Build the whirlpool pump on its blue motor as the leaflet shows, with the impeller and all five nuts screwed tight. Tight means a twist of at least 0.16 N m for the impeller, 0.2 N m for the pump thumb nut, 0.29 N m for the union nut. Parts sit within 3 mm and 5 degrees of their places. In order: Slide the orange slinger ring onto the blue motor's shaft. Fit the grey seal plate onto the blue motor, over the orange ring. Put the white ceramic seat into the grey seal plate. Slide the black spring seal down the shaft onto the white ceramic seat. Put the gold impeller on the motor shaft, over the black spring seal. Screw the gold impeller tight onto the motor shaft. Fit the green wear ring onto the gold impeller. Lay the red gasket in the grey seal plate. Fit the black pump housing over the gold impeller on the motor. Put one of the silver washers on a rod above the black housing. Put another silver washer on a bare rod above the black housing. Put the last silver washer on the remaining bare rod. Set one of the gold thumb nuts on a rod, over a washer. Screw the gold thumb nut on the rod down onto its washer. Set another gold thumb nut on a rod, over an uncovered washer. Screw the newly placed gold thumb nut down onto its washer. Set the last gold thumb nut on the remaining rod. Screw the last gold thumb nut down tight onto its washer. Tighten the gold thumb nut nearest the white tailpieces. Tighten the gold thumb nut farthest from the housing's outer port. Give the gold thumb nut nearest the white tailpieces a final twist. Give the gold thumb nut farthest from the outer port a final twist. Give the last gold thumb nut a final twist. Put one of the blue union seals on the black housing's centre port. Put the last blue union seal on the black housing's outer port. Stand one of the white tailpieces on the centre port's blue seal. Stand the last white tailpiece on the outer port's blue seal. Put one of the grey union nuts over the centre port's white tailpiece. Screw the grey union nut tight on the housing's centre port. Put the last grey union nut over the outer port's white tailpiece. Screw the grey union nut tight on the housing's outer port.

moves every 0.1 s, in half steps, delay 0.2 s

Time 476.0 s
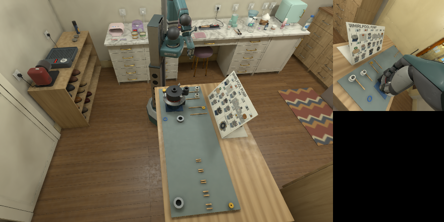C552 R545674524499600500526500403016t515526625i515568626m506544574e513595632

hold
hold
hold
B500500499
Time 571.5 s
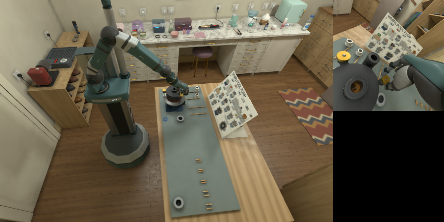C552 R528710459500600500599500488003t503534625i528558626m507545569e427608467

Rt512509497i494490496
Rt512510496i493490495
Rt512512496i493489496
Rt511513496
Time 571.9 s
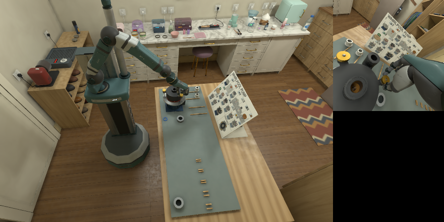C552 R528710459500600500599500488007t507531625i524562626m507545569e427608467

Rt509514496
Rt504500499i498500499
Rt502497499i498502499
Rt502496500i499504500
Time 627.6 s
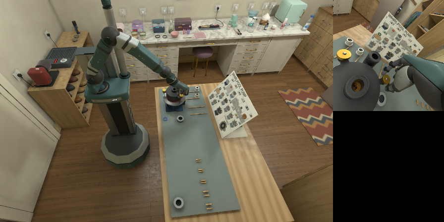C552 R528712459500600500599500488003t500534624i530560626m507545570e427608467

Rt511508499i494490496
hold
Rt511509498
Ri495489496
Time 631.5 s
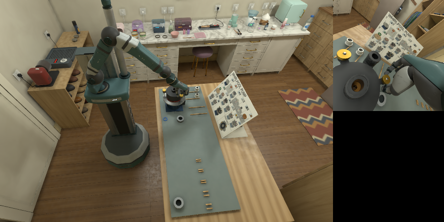C552 R528712459500600500599500488015t508526624i521567626m507545570e427608467

Rt502505500i498497500m500500501
Rt501505500
Rt500502500i500499500
Rt501506498i501494498m500500499
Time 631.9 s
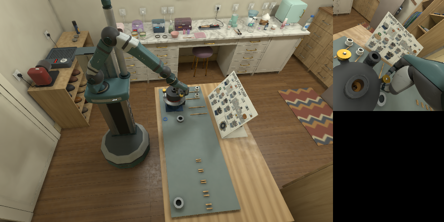C552 R528712459500600500599500488012t515529624i515567625m506543574e427608467

Rt501511497i501489497m500500497
Rt501512496i501488497
Rt501513496m500500497
Ri502489497m500500497
Rm500500497
Rm500500497
hold
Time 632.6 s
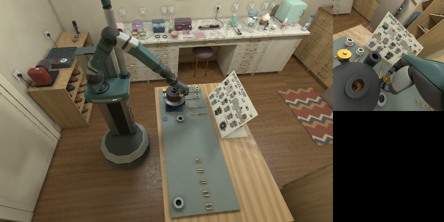C552 R528712459500600500599500488009t514530624i515565625m506544569e427608467

Rm500500497
hold
Rt502512497m500500497
hold
hold
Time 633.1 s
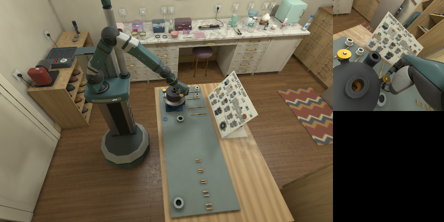C552 R528712459500600500599500488009t515530624i516565625m506544565e427608467

Rm500501499
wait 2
Rt501512497m500500501
Rt500499500i500501500m500499502
Rt500495500i501505500m500499503
Rt495496500i504504500m500500503
Rt489500500i510500500
Rt485505500i513495500m500500502
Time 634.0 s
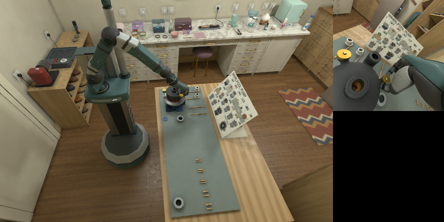C552 R528712459500600500599500488012t515528624i516567625m506544565e427608467

Rt487508500i512493500m500500502
Rt496509499i505492499
Rt505512499i497489498
Rt511514498i493486496m500500501
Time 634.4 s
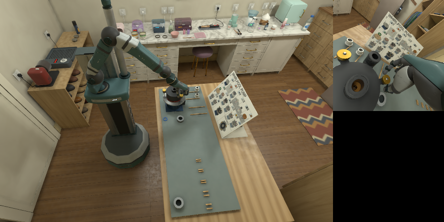C552 R528712459500600500599500488010t500530625i530565625m506544568e427608467

Rt513509499i494490497
Rt512508499i494491497m500500501
Rt512508499
Rt512509498i494490496
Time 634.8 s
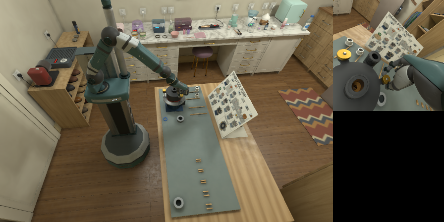C552 R528712459500600500599500488000t502536624i529559625m506544569e427608467

Rt513510497i494490496
Rt514511496i493490495m500500501
Rt514512496i493489496
Rt514513496i494488496
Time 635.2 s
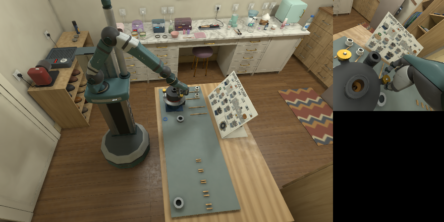C552 R528712459500600500599500489004t504534624i525561625m506544570e427608467

Rt513514496
Rt509499500i497501500
Rt508497500i498503500
Rt506496500i498505500
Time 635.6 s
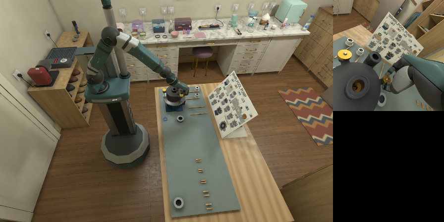C552 R528712460500600500599500489009t509531624i517564625m506544570e427608467

Rt500497499i501504499
Rt492499499i508501499
Rt485504500i513496500
Rt484507500i514493500
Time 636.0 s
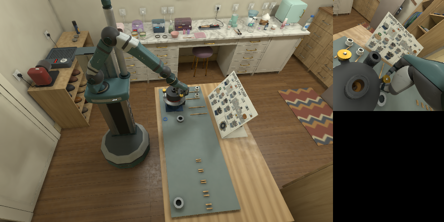C552 R528712459500600500599500488015t516527624i515569625m506544570e427608467

Rt491509500i509492500
Rt501511500i501490499
Rt509513499i494487497
Rt511513498i492486496
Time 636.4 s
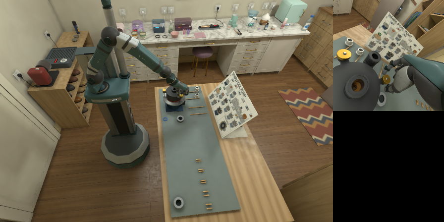C552 R528712459500600500599500488009t500530624i530565625m506544570e427608467

Rt512508499i494491497
hold
Rt513508498i494491496
Rt513509497i493491495
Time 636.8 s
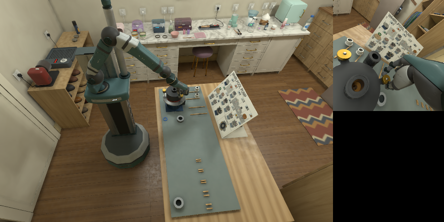C552 R528712459500600500599500488000t502537624i528559625m506544570e427608467

Rt514509497i493491495
Rt516510497i494490496
Rt517511497i495489496
Rt516513496i495489496
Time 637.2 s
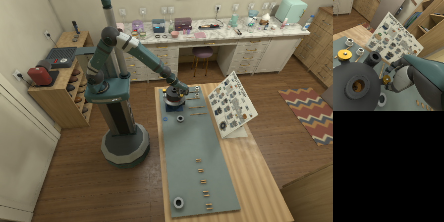C552 R528712460500600500599500489004t502534623i523561625m506544570e427608467

Rt515514496
Rt510498500i496503500
Rt509495500i498505500
Rt506495500i500505500
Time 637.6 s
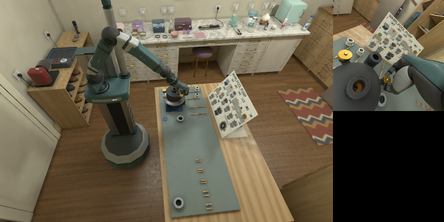C552 R528712460500600500599500489009t507531624i516564625m506544570e427608467

Rt497498500i506503500
Rt488502500i512499500
Rt484506500i515494500
Rt487509500i511492500
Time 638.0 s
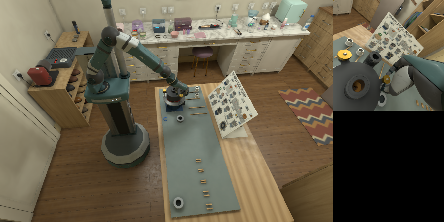C552 R528712459500600500599500489016t515526624i516569625m506544570e427608467

Rt496510500i503491499
Rt506512499i496488497
Rt512514498i493486496
Rt513508499i494490497
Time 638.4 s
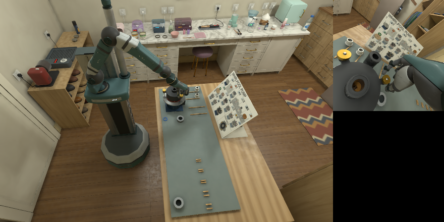C552 R528712459500600500599500488004t498534624i531562625m506544570e427608467

hold
Ri494491497
Rt511509498
Rt511509498i494490496
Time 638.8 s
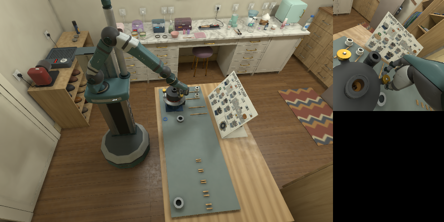C552 R528712459500600500599500488002t503535624i528560625m506544570e427608467

Rt512510497
Rt513510497i495490496
Rt513511497
Ri496490496
